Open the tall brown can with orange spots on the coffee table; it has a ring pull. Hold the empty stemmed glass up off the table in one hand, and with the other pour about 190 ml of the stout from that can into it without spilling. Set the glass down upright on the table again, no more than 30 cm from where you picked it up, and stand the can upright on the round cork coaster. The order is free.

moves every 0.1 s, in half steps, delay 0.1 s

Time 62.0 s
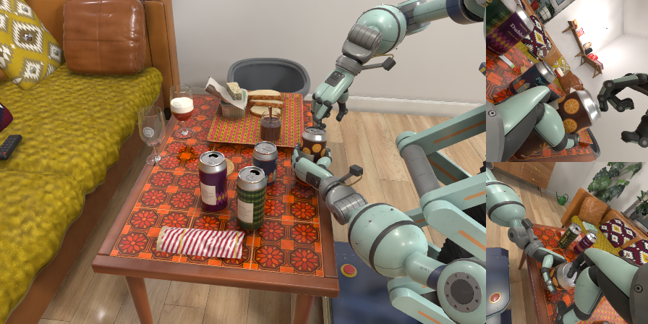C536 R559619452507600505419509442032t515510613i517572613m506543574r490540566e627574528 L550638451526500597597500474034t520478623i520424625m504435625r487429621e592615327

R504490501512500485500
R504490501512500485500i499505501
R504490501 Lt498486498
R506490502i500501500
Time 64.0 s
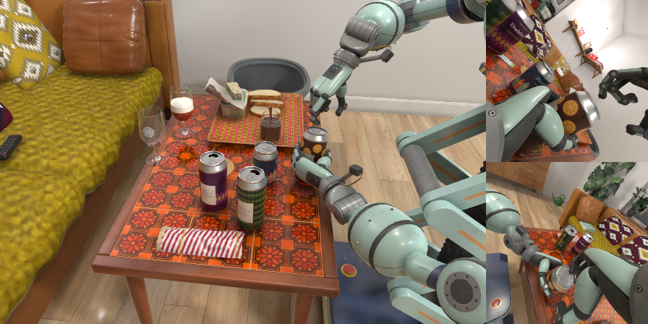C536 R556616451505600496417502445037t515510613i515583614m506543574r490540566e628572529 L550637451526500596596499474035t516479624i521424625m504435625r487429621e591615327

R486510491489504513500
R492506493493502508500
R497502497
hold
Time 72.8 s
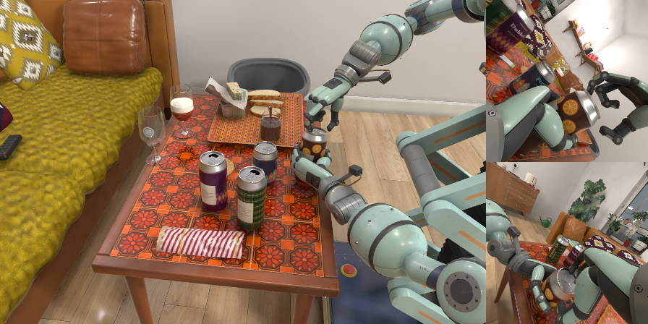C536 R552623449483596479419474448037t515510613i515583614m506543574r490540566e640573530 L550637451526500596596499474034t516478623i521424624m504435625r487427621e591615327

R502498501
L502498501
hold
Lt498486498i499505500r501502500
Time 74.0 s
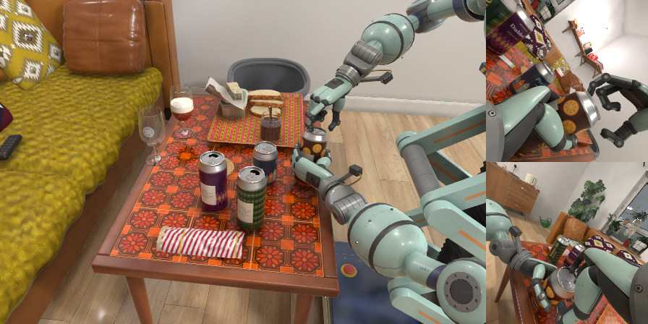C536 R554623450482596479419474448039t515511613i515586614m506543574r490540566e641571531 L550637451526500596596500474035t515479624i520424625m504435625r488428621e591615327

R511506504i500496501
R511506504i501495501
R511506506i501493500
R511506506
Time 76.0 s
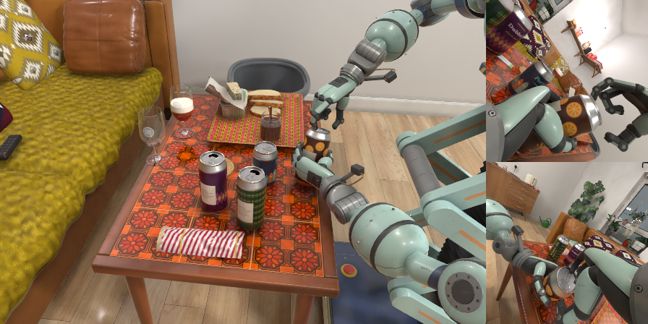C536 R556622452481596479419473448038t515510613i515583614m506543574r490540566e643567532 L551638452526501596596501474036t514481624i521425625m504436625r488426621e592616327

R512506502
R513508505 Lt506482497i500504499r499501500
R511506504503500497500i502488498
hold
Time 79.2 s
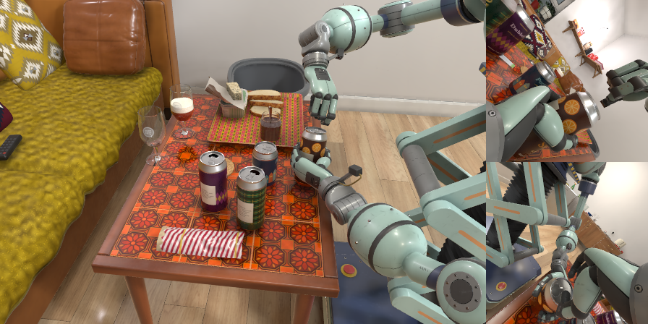C536 R550617449487597481524484404015t517525606i517567607m506544574r490540566e617574526 L550637451526500596596499474034t516479624i521424624m504435625r488427621e591615327

R492498493506466506500t500501500i500498500m500500501r500499500
R492498493504468506500t501503501i500499501m500500501r500500501
R492502493505470504500t500501500i500498500m500500501r500500501
R496506494505478504500t500499500i500500501m500500501e460504475
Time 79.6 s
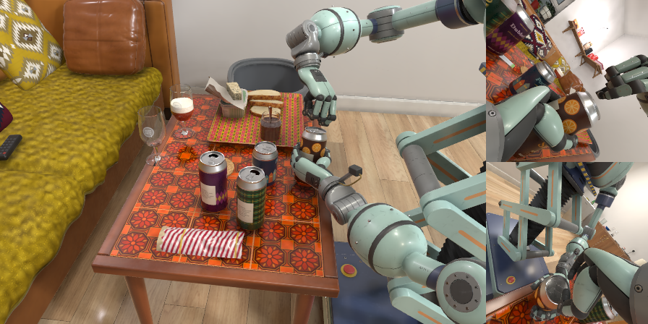C536 R548617447488597481548489413010t517528606i518564608m506543574r490540566e608576521 L550637451526500596596499474034t516479624i521424624m504435625r488427621e591615327

R499508496503490503500t500499500i500499500
R501506498502496501500t501501501i500501501
Rt500502500i500501500
Lt499485497i501506500
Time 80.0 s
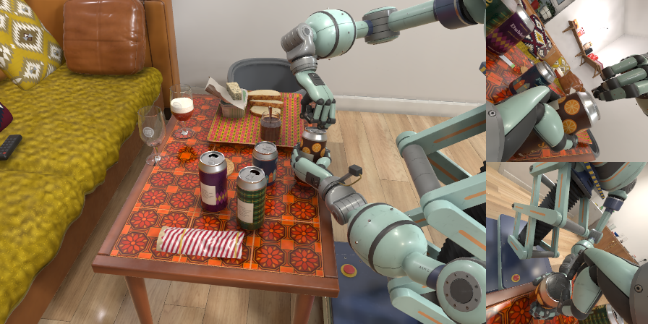C536 R547619446488598482556492417009t518529607i518563608m506543575r490540566e604577518 L550637451526500596596499474034t516479624i521424624m504435625r488427621e591615327

hold
Rm500500499
R500500500t500503500i500497500
R497500503t500503499i500496498
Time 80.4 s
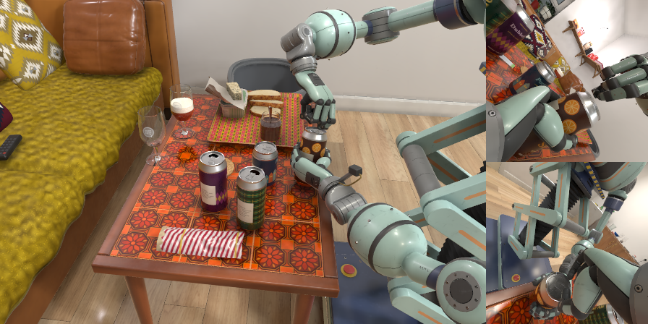C536 R547619446488598482555492417008t517530606i518564608m506543574r490540566e604577518 L550637451526500596596499474034t515478623i521424625m504435625r488427621e591615327

R497502503t500500501i500499500
R498506499t501500500i500499500
R501508498t501505498i501495498m500500498r500500498
R501506498t500501500i500499500m500500501r499500500
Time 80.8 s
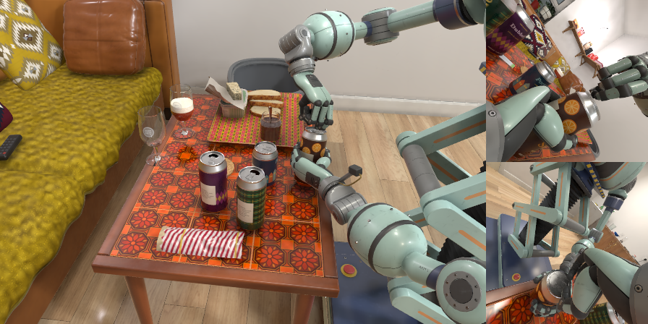C536 R546620446488598482555492417005t518532606i518562608m506543574r490540566e604577518 L550637451526500596596499474034t515478623i521424625m504435625r488427621e591615327

R501504498r500500501
R503504499
R503504499
R502504501
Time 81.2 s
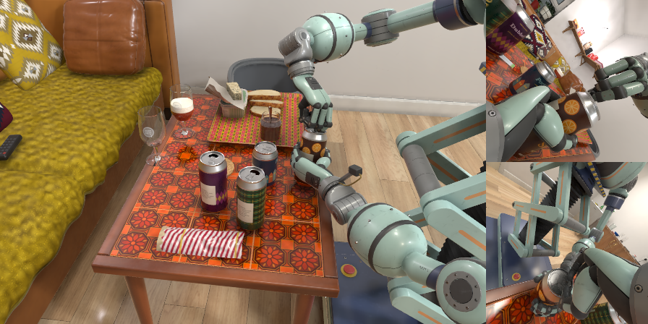C536 R546622446488598482555492417004t518533606i518561608m506543575r490540566e604578517 L550637451526500596596499474034t515478623i521424625m504435625r488427621e591615327

R500504500
R501504498
R503504499
R503498499i500501501 L503498499
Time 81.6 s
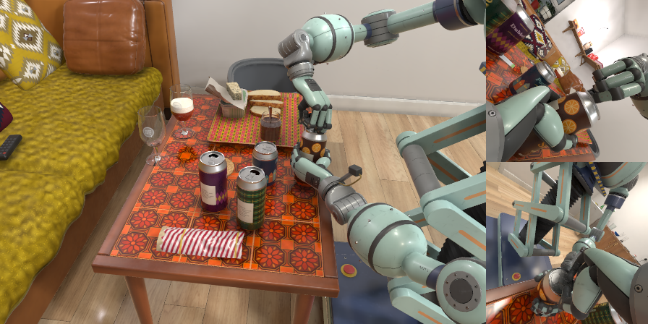C536 R546623446488598482555492417004t518533606i518560607m506543575r490540566e604578517 L550637451526500596596499474034t515478623i521424625m504435625r488427621e591615327

R502498501
hold
hold
hold
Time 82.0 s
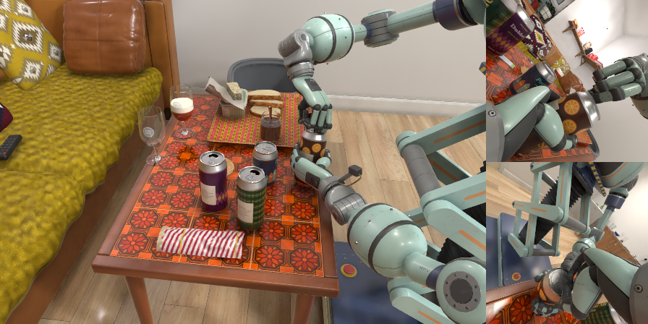C536 R546622446488598482555492417004t518533606i518561608m506543575r490540566e604578517 L550637451526500596596500474034t515478623i521424625m504435625r488427621e591615327

hold
hold
R502500501i499500501
R502502501
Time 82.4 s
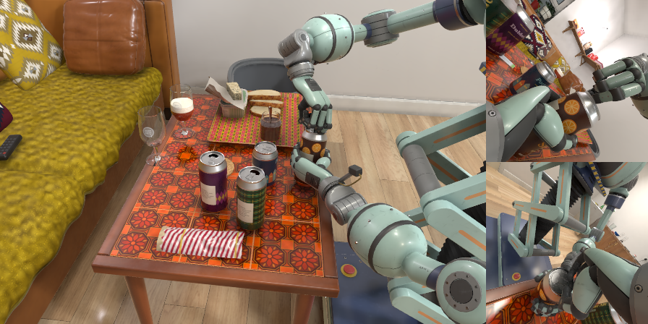C536 R546622446488598482555492417004t518533606i518561608m506543575r490540566e604578517 L550637451526500596596500474034t515478623i521424625m504435625r488427621e591615327

R502504501
hold
hold
Rt500502500
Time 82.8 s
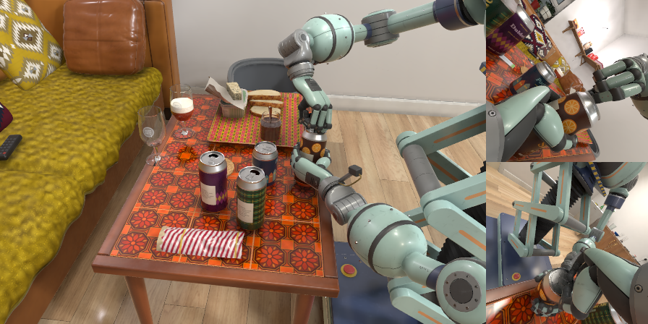C536 R546622446488598482555491417005t518532606i518561608m506543575r490540566e604578517 L550637451526500596596499474034t515478623i521423625m504435625r488427621e591615327

Rt500505500
hold
R502502501i500500501
Ri500500501
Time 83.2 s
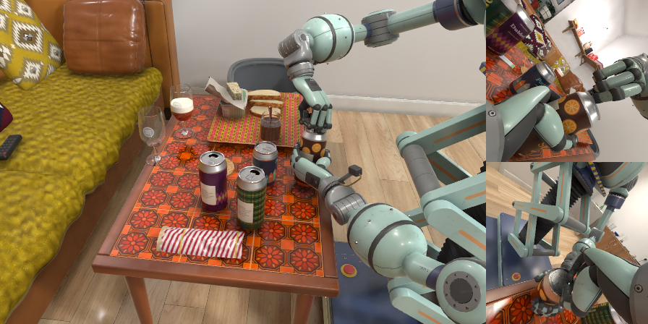C536 R546622446488598482555491417000t518537606i518561608m506543575r490540566e604578517 L550637451526500596596499474034t515478623i521423625m504435625r488427621e591615327

Rt500501500i500501500
Rt500501500i500501500
Rt500501500i500500501
Rt500502500i500500501
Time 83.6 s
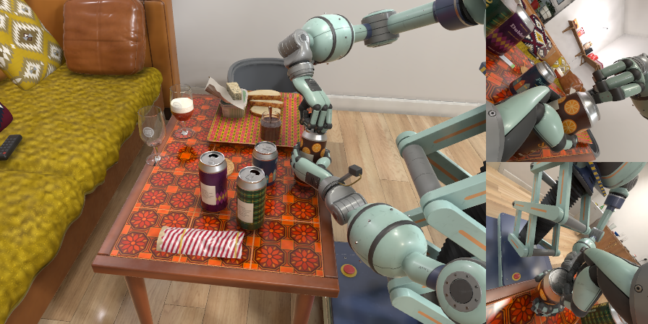C536 R546622446488598482555491417000t518538606i518562607m506543575r490540566e604578517 L550637451526500596596500474034t515478623i521424625m504435625r488427621e591615327

hold
Ri500501500
Rt500502500
Rt500502500
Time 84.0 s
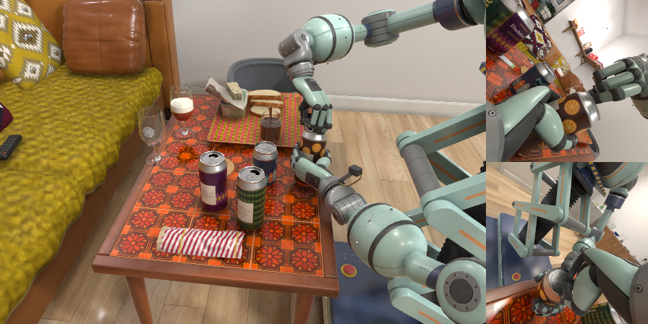C536 R546622446488598482555491417000t518540606i518562607m506543575r490540566e604578517 L550637451526500596596500474034t515478623i521424625m504435625r488427621e591615327

Rt500503500
R503502499t500498499
Rt500501498i500497499m500500498r500500498
Rm500500497r500500497
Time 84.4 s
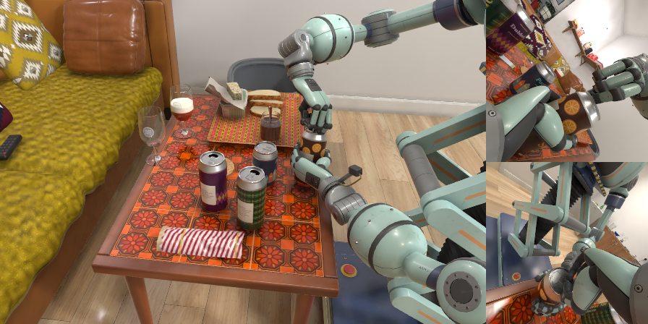C536 R546623446488598482555491417000t518541606i518562607m506543575r490540566e604578517 L550637451526500596596500474034t515478623i521424625m504435625r488427621e591615327

Rm500500497r500500497
R503498499i500498500m500500497r500500497
Rt500501500i500498500m500500497r500501498 L503498499
R502498501t500502499i500498499m500500497r500501498
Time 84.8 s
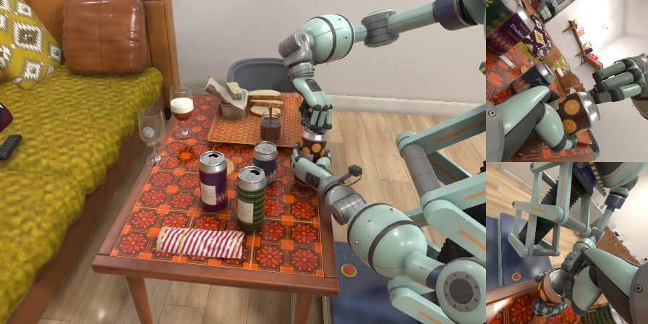C536 R546623446488598482555492417000t518542604i518559606m506543571r490540562e604578517 L550637451526500596596500474034t515478623i521424625m504435625r488427621e591615327

Rt501503499i501497499m500500497r500501498
Rt501504499i501497499r500501498
Rt501504499i501497499m500501498r500501498
Ri500496499m500501498r500501497 L502498501
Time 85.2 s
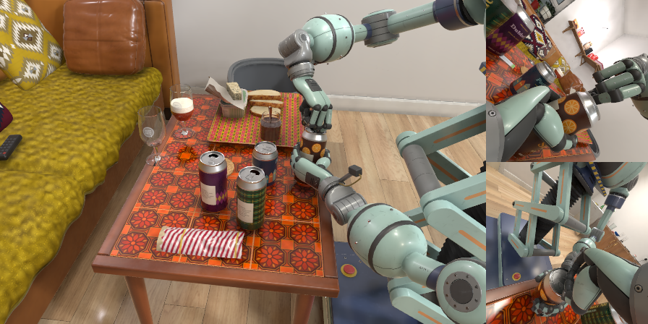C536 R546623446488598482555492417000t518545604i519557606m507543567r490542560e604578517 L549637451526500596596500474034t515478623i521424625m504435625r488427621e591615327

R502496501t499499501i499500501m500500497
R502494501m500500498 Lt500487498i499507499
Rm500500501r500499501
R503498499t500503499i500498499m500500503r500499502
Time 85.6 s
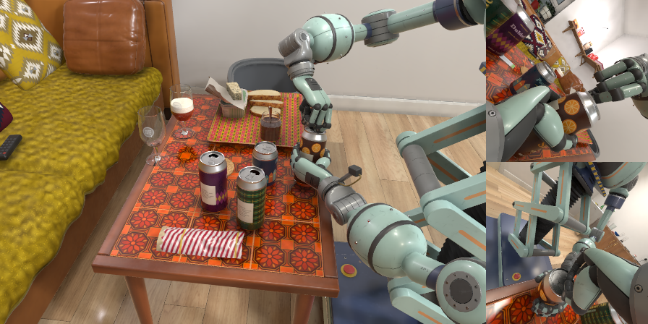C536 R546622446488598482555492417000t518544605i519557607m507544565r490542558e604578517 L549637451526500596596500474034t516479624i521424625m504435625r488427621e591615327

Rt501506497i501494497m500500502
Rt501508496i501493496m500501499r500501499
Rt501504498i501495498m500500497r500501497
R502498501498500499500t501502499i501497499m500500498r500500498
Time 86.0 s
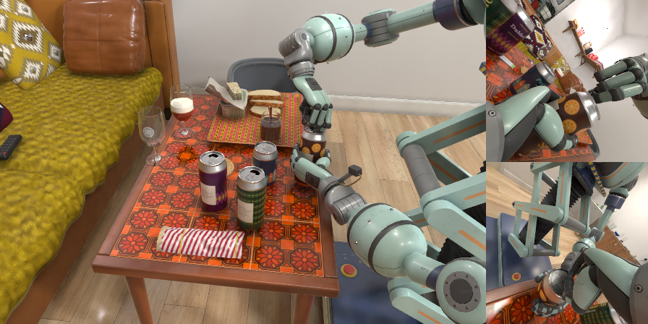C536 R546622446488598482555492417000t518545605i519557607m507544566r490542558e604578517 L549637451526500596596500474034t516479624i521424624m504435625r488427621e591615327

R502496501496500499500t500498500i500499500m500499502r500499502
R502496501495498496500t500491501i499503500m500500506r500499505
R501496498495498496500t500488503i499505501m500500506r500499505
R501496498494500498500t500490501m500500505r500499506
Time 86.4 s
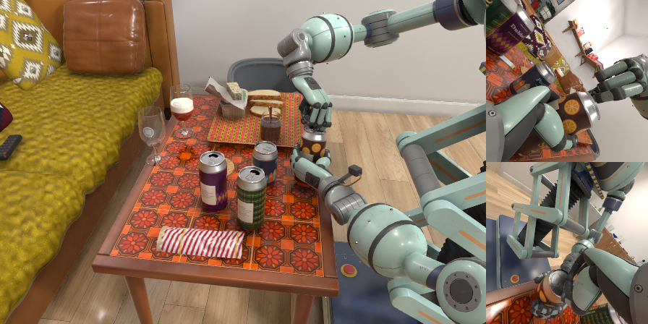C536 R546622446490597479556488418000t518540606i518558607m507544569r490541560e604578517 L549637451526500596596500474034t516479624i521424624m504435625r488427621e591615327

Rm500501503r500499505
Rm500500502
Rm500500502
hold
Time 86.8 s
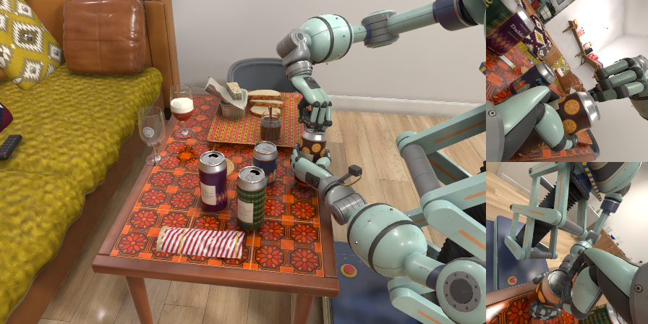C536 R546621446491597478556486418005t518533606i518562608m507544573r490540566e604578517 L549637451526500596596500474034t516479624i521424624m504435625r488427621e591615327

hold
hold
R503500499
R501502498
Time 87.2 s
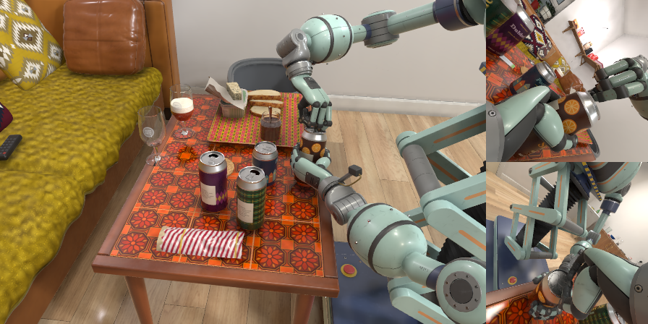C536 R546621446491597478556486418005t518533606i518562608m507544574r490540566e604578517 L549637451526500596596500474034t516479624i521424624m504435625r488427621e591615327

R501504498
hold
R502502501
R502502501
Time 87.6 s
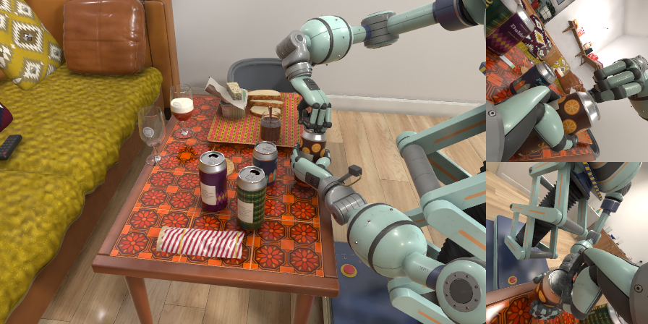C536 R546622446491597478556486418005t518533606i518562608m507544574r490540566e604579517 L549637451526500596596500474034t516479624i521424624m504435625r488427621e591615327

R503504499
R501504498
R501504498
R503498499 L502498501
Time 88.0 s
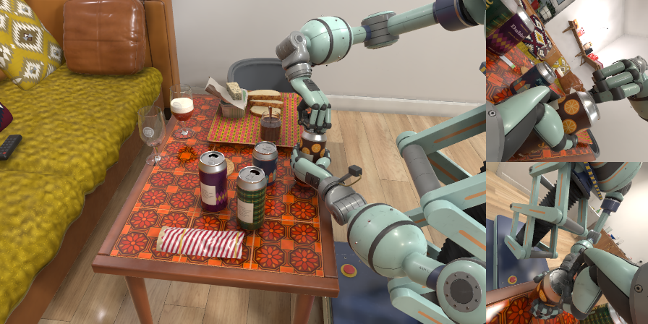C536 R546623446491597477556486418004t518533606i518562608m507544574r490540566e604579516 L549637451526500597597499474034t516479624i521424624m504435625r488427621e591615327

hold
hold
R502500501 L503498499
Lt498486498
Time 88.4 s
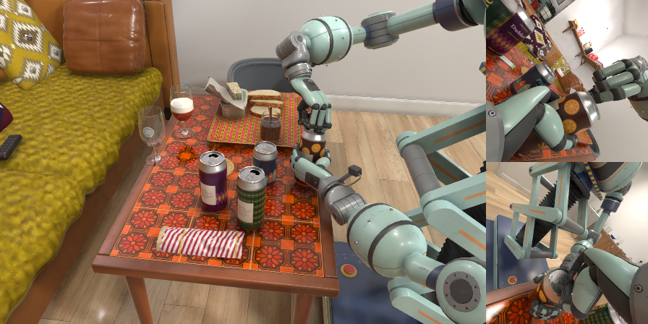C536 R546623446491597477556486418005t518533606i518562608m507544574r490540566e604579516 L549637451526500596596500474034t516479624i521424624m504435625r488427621e591615327

hold
hold
R503502499
R501504498
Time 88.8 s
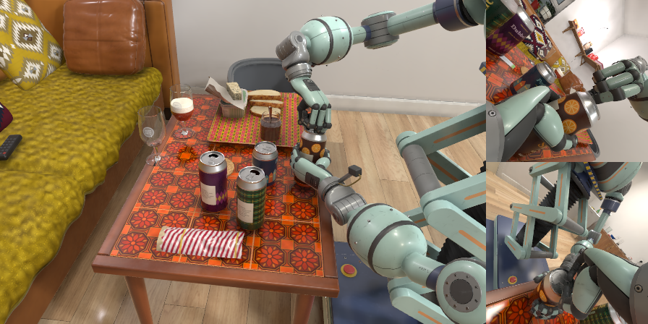C536 R546623446491597478556486418005t518533606i518562608m507544574r490540566e604579516 L549637451526500596596499474034t515479624i521424624m504435625r488427621e591615327

hold
R502506501t500499501
hold
hold
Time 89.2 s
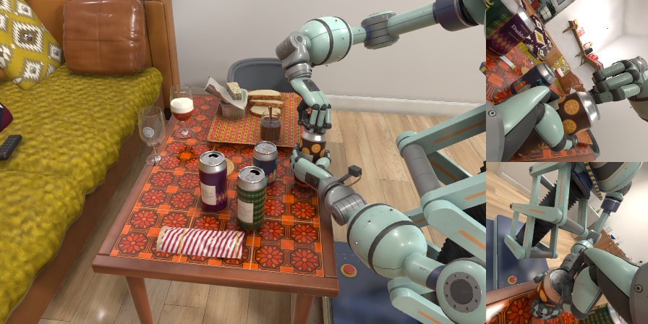C536 R546623446491597477556486418004t518533606i518562608m507544574r490540566e604579516 L549637450526500596596499474034t515479624i521424624m504435625r488427621e591615327

Rt500500501
Rt500504501
R501506498t500501500i500498499
Rt500503498i501496498m500500497r500500497
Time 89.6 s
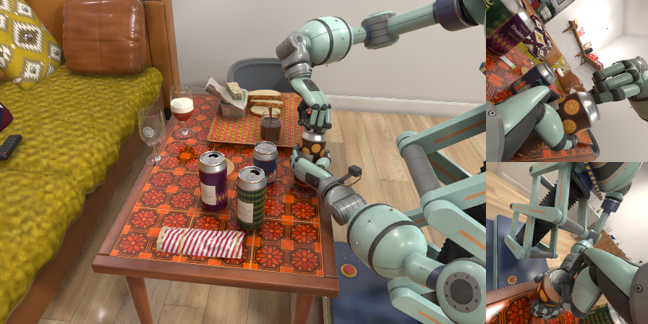C536 R546623445491597477556486418002t518535606i518562607m507544574r490540566e604579516 L549637450526500596596499474034t515479624i521424624m504435625r488427621e591615327

Ri501495498
Rm500500497r500500497
Rm500500497r500500497
R502506501502500501500m500500497r500500497
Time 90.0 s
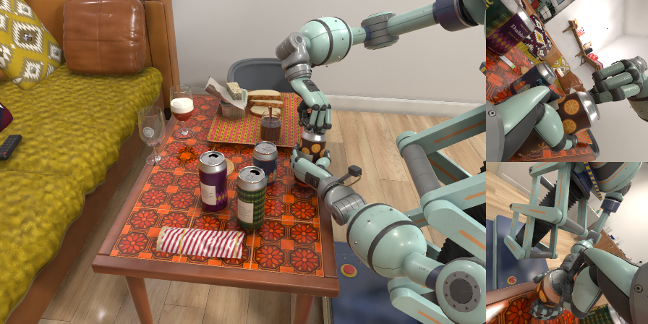C536 R546623445491597477556486418001t518536605i518561606m507544570r490540563e604579516 L549637451526500596596499474034t515479624i521424624m504435625r488427621e591615327

Rt500502500m500500497r500500497
Rm500500497r500500497
Rm500500497 L502498501
Rm500500497r500501498
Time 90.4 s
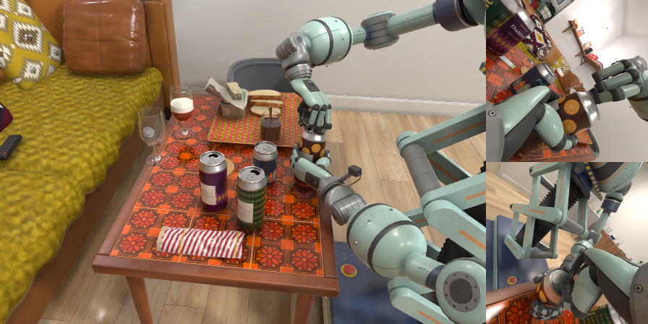C536 R546623445491597477556486418001t518536605i518561606m507544566r490540559e604579516 L549637451527500596596499473034t515479624i521424624m504435625r488427621e591615327

Rm500500497r500501498
Rm500501498
Rr500501499
Lt500486497i501506500r499501500
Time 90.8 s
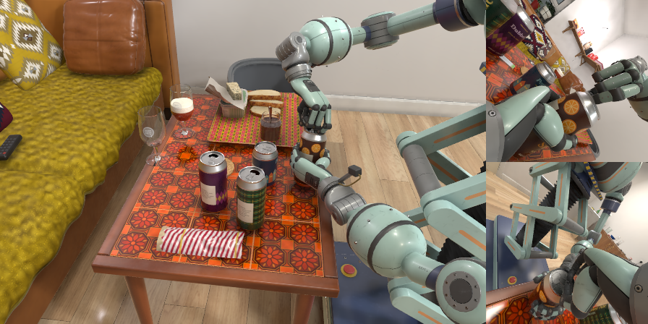C536 R546623445491597477556486418001t518536605i518560606m507545563r490541557e604579516 L549637451526500596596499474034t515479624i521424624m504435625r488427621e591615327

R499506502500500500500r499501499
Ri500496500r499501499
R502504501501500498500
R502504501499500497500
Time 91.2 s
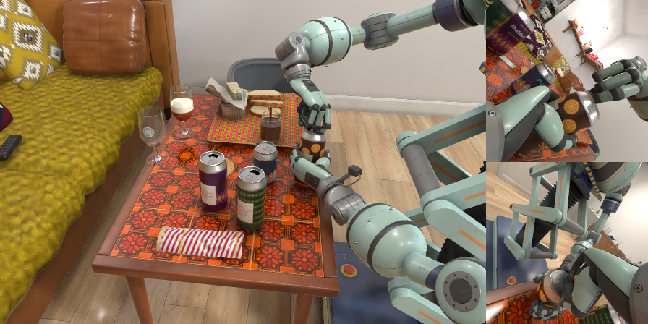C536 R546623445492597477556485419001t518536605i518560607m507545563r489543556e603579516 L549637451526500596596499474034t516478623i521423625m504435625r487427621e591615327

R502504501t501503498
hold
hold
Rt500505498i501494498
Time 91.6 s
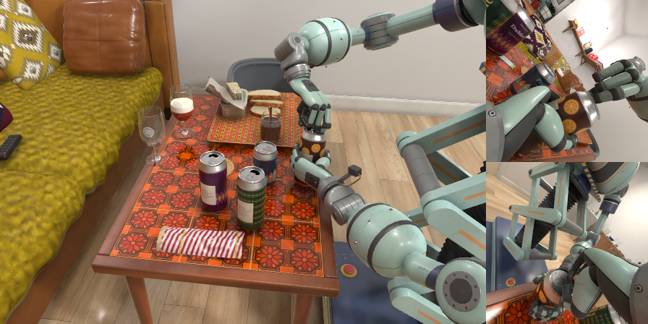C536 R546623445493597476556484419001t518536605i518560607m507545563r489543556e603580516 L549637451526500596596499474034t516478623i521423625m504435625r487427621e591615327

Rt500506497i501493497
hold
Rt501507497
hold
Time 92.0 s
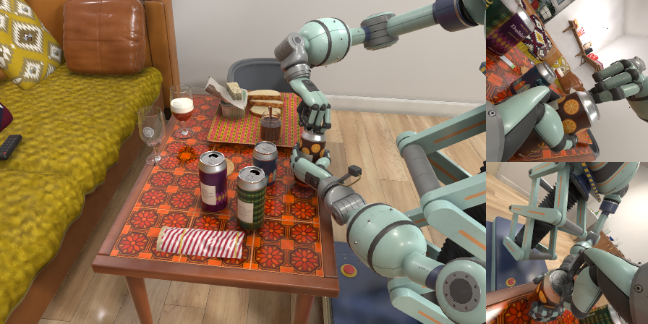C536 R546623445493597476556484419001t518536605i518560607m507545563r489543556e603580516 L549637451526500596596499474034t516478623i521423625m504435625r487427621e591615327

hold
R501502503498500506500t501507496i502492496
R503502503494500511500t501508496i502491496
R503500503494502513500
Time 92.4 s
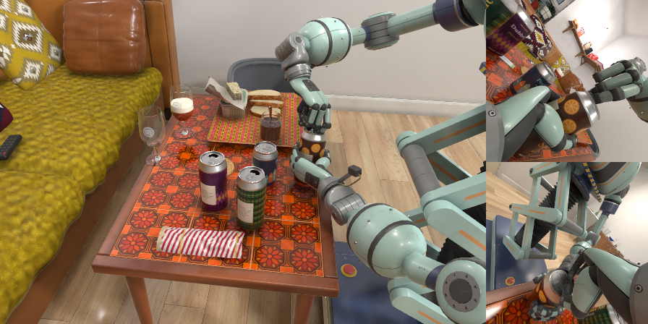C536 R546623445489596473557484419001t518536606i519560607m507545563r489543556e605580517 L549637451526500596596499474034t516478623i521423625m504435625r487427621e591615327

R504498501494502511500
hold
R502500501499500504500
Rt500505497i500494497
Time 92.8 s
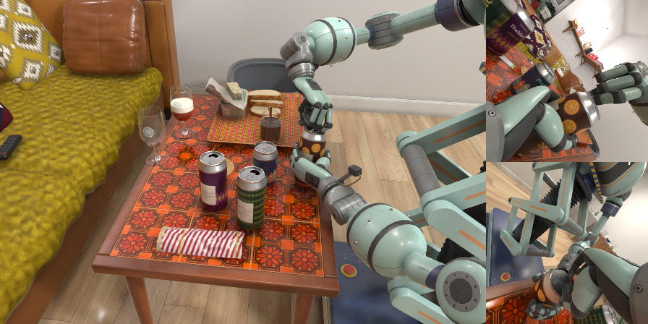C536 R546623445485594471557484419001t518536606i519560608m507545563r489543556e607580518 L549637451526500596596500474034t515478623i521424625m504435625r487427621e591615327

Ri500495497
Rt500506497i501493497
R502498501498500506500t500505497i501494497
R504496501494500511500t500506497
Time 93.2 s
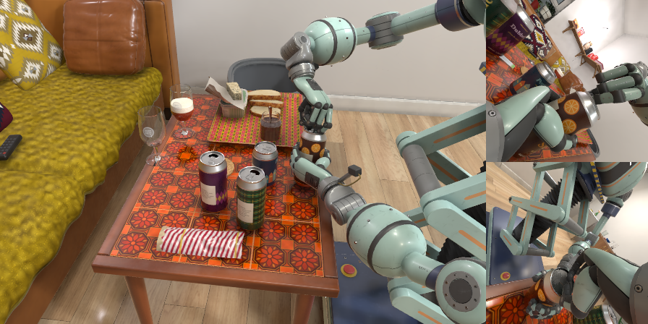C536 R546623445482594470557485419001t518536606i518560608m507545563r489543556e608580518 L549637451526500596596499474034t515478623i521423625m504435625r487427621e591615327

R503494503492502512500t500505497
R501494503492502510500t500504498i501495498
R502494501495500507500t500504498i501494497 Lt498487498r501502500
Rt501503499i501496498
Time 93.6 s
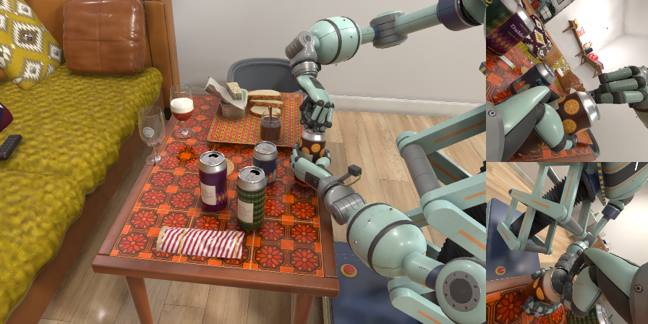C536 R546622446476591466557485420000t518540604i519555606m507545563r489543556e611580520 L549637451526500596596499474034t515478623i521423625m504435625r487427621e591615327

Rt500495502i500502502m500500502r501499502
Rt500498503i500500503m499499511r501497511
Rt500501503i500498503
Rt500498501i500501501r500499507 L503498499
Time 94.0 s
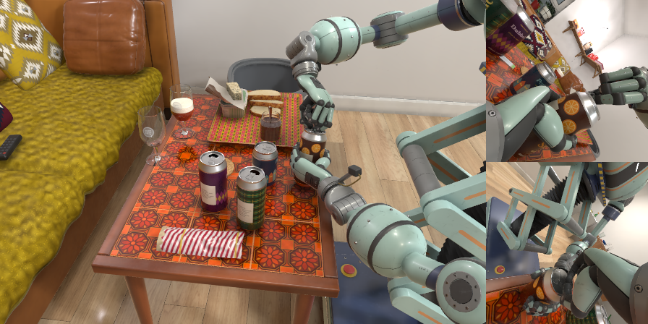C536 R546622446476591465558485420000t518538606i519555608m506543569r490540562e612580520 L549637451526500596596499474034t515479623i521424625m504435625r488427621e591615327

R504492501t499499500i499502500
R504486501t499500500i499501500
R504482501t500498500i499503500
R507484498503500499500t500499500i500501500
